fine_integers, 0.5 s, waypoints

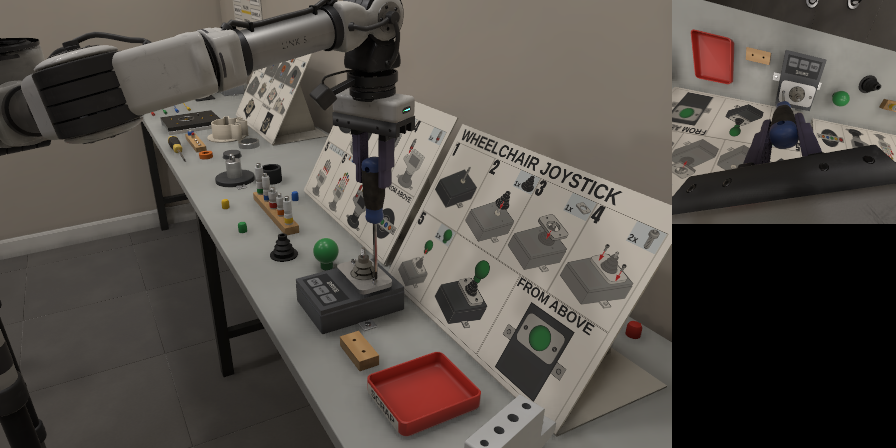R 654 -364 240, 0 1 -100, -26 96 0, 31. Base. Camera 172 -988 541, 50 75 -43, 82 -57 -4
65414,-36406,24026,-4157,31084,81,3101,0,0,0

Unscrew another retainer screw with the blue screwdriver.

65467,-36337,24102,12475,28797,126,2244,3,4,0
